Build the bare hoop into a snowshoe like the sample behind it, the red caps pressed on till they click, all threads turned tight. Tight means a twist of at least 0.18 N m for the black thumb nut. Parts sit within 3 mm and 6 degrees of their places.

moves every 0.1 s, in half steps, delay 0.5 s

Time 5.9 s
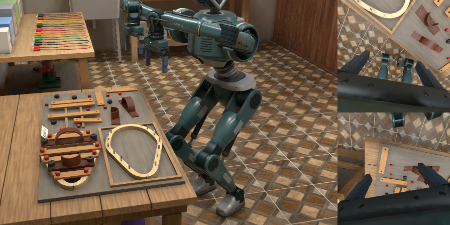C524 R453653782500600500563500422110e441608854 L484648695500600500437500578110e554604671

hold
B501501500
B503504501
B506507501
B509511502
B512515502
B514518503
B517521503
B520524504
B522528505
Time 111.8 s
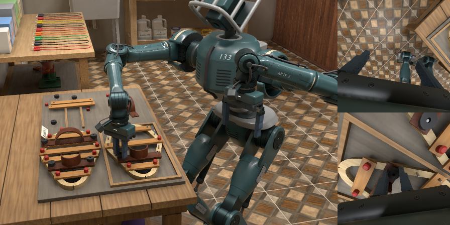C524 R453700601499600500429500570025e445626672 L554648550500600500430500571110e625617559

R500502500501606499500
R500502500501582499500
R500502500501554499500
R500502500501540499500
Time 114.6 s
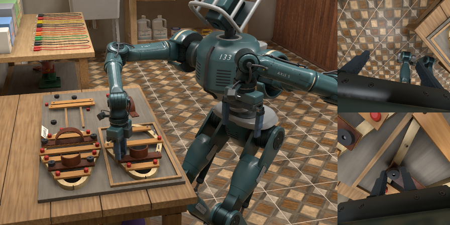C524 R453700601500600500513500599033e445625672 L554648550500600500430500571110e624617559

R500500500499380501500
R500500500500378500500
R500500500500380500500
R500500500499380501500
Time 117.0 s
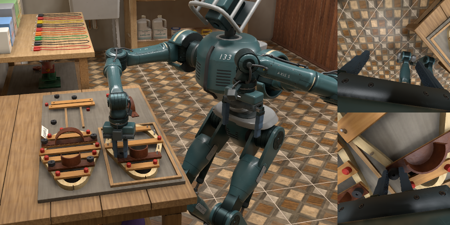C524 R453700601500600500600500495024e444631673 L554648550500600500430500571110e625617559

R500500500501606499500
R500500500501618499500
R500500500501618499500e500494500
R500500500501620499500
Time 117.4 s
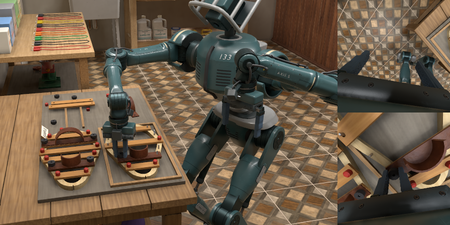C524 R453700601500600500597500476023e444631673 L554648550500600500430500571110e625617559

R500500500501620499500
R500500500501622499500
R500500500501620499500e501492499 Le500502500
R500500500501620499500
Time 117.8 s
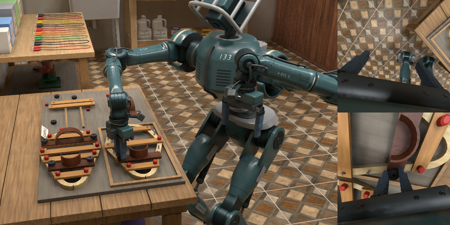C524 R453700601500600500547500412023e444630673 L554648550500600500430500571110e625617559

R500500500501622499500
R500500500501622499500
R500500500501620499500
R500500500503620497500
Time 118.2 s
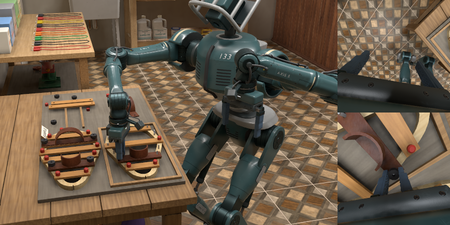C524 R453700601500600500461500408023e444629673 L554648550500600500430500571110e625617559

R500500500503620497500e503488497
R500500500501618499500
R500500500501622499500
R500500500500622497500
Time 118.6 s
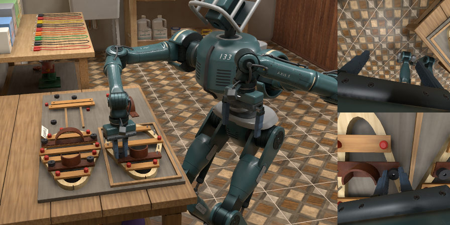C524 R453700601499600499404499473023e444628673 L554648550500600500430500571110e625617559

R500500500500620497500
R500500500500618497500
R500500500500620497500
R500500500500620497500e501492499
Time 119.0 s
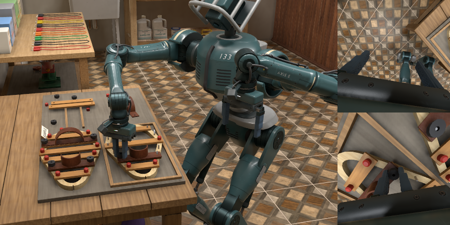C524 R453700601499600500419499558023e445626672 L554648550500600500430500571110e625617559

R501500499500618497500
R501500499500622497500
R501500499500616497500
R501500499501596499500
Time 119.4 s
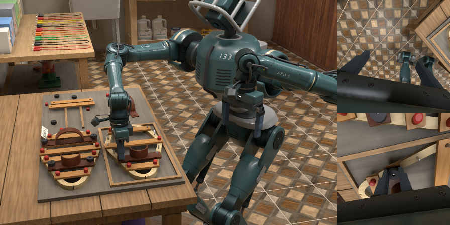C524 R453700601499600500495500600023e445625672 L554648550500600500430500571110e625617559

R500500500501570499500
R500500500501538499500
hold
hold
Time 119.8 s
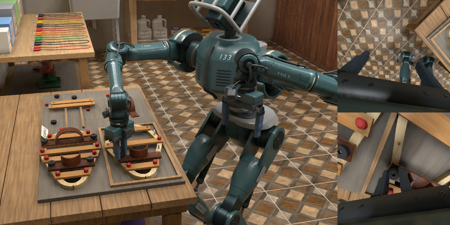C524 R453700601499600500573501568023e445624672 L554648550500600500430500571110e624617559

R501500501501500499510
Re501494499
hold
hold
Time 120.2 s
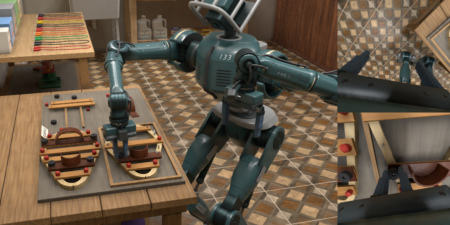C524 R453700601499600500592501540023e446623671 L554648550500600500430500571110e624617559

R500502500500496500500
R500500500500476500500
R500500500500448500500
R500500500500418500500
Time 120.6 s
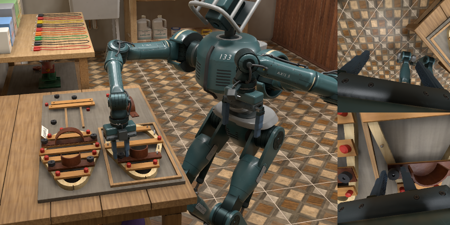C524 R453700601500600500592500540033e446622671 L554648550500600500430500571110e625617559

R500500500497394500500
R499500501497382500500
R499500501499380501500
R500500500499380501500
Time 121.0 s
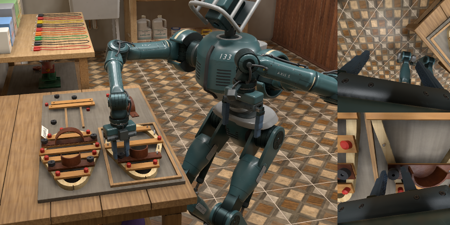C524 R453700601500600500582500557033e446623671 L554648550500600500430500571110e625617559

R500500500499378501500
R500500500499382501500
R500500500499382501500
R500500500499380501500e500500500
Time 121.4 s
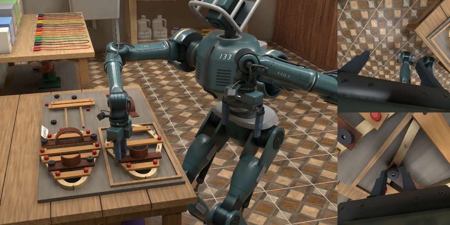C524 R453700601500600500514500599033e445625672 L554648550500600500430500571110e625617559

R500500500499380501500
R501500499499378501500
R500500500500380500500
R499500501500380500500
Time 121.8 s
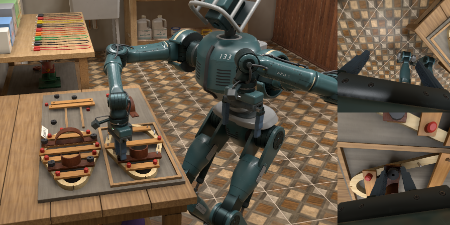C524 R453700601500600500430500572033e444627673 L554648550500600500430500571110e625617559

R500500500499380501500
R500500500499380501500
R500500500499380501500
R500500500499380501500e500498500
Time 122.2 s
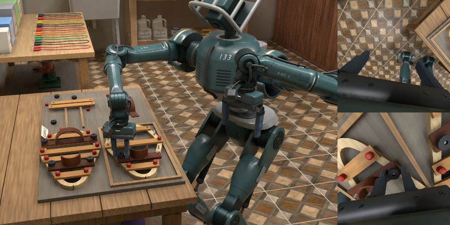C524 R453700601500600500400500491033e444628673 L554648550500600500430500571110e625617559

R500500500500380500500
R500500500500378500500
R500502500500380500500
R500500500497382500500
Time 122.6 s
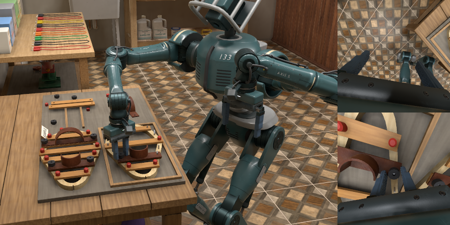C524 R453700601500600500444500417033e444629673 L554648550500600500430500571110e625617559

R500498500497382500500
R500500500499380501500
R500500500499384501500
R500500500500404500500
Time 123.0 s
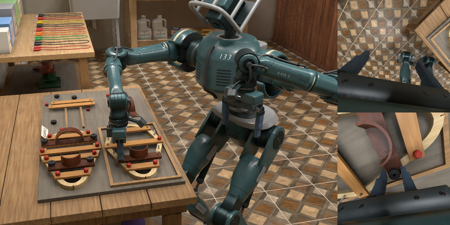C524 R453700601500600500531500405033e444630673 L554648550500600500430500571110e625617559

R500500500500430500467
R500500500500462500500
R500500500
hold
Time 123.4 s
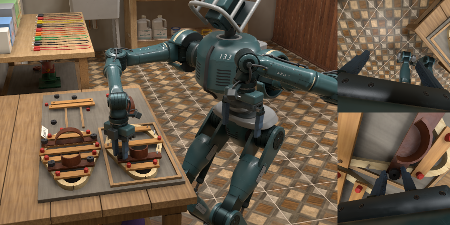C524 R453700601500600500593500463033e444631674 L554648550500600500430500571110e625617559

R500500500500506500500
R500500500500526500500e500492497
R500500500500552500500
R500500500500582500500
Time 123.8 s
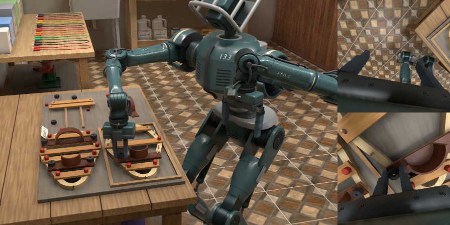C524 R453700601500600500600500495025e444631674 L554648550500600500430500571110e625617559

R500500500503606500500
R500500500501618499500
R499500501501622499500
R499500501501620499500
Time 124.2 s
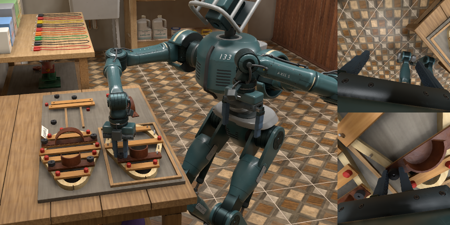C524 R453700601500600500597500476025e444630673 L554648550500600500430500571110e625617559

R499500501501620499500e501494499
R500500500501620499500
R500500500501620499500
R499500501501620499500
